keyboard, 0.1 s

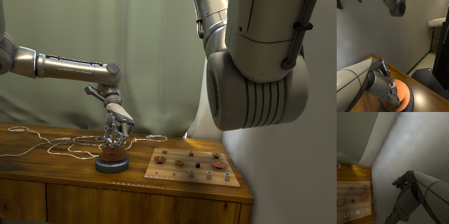R 181 -47 567, 0 100 0, 69 0 73, 104, tips 9 -10 133, 25 112 135, 7 113 135, -11 113 131. L -167 247 656, -15 93 -34, -88 3 48, 4, tips 17 -36 122, 19 -64 123, 7 -49 68, -11 -47 60. Camera 323, 1 18 98, 100 -7 0

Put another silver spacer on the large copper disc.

L> d1 f1 x4
